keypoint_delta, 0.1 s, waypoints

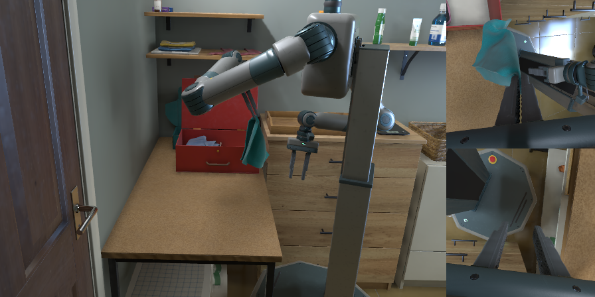R 344 696 1586, -12 98 -16, -99 -11 7, 44. L 152 439 1663, 43 90 -1, 90 -43 7, 4. Base. Camera 1548, 1 34 94, 100 -2 0

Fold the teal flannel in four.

R501500500498501500498499500 L500508495491504500499499501 B501501500
